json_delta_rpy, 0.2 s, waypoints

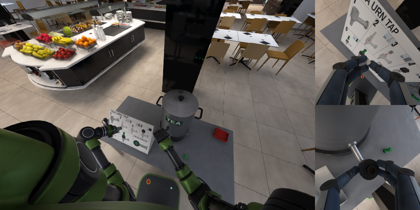R 415 7 170, 10 -44 -89, -55 -77 32, 38, tips 0 -27 145, 12 28 147, -12 27 147. L 369 381 278, 43 8 -90, 49 -85 16, 0, tips 0 10 145, 12 -9 147, -12 -4 145. Base. Camera 107 18 991, 61 13 -78, 22 -98 0

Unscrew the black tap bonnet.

{"right": {"position": {"x": -2.5, "y": -0.8, "z": 0.5}, "rotation": {"roll": 0.2, "pitch": 0.1, "yaw": 31.0}, "grip": 0.18, "thumb": {"thumb_x": 0.0, "thumb_y": 21.5, "thumb_z": -7.7}, "index": {"index_x": 0.0, "index_y": -18.6, "index_z": -5.5}, "middle": {"middle_x": 0.0, "middle_y": -17.0, "middle_z": -5.4}}, "left": {"position": {"x": -0.2, "y": 0.0, "z": 0.1}, "rotation": {"roll": 0.0, "pitch": -0.1, "yaw": 0.0}, "thumb": {"thumb_x": 0.0, "thumb_y": -3.8, "thumb_z": -1.4}, "index": {"index_x": 0.0, "index_y": 7.8, "index_z": -3.1}, "middle": {"middle_x": 0.0, "middle_y": 0.1, "middle_z": 0.0}}, "base": {"forward": 0.1, "left": 0.0, "turn_left": 0.0}}
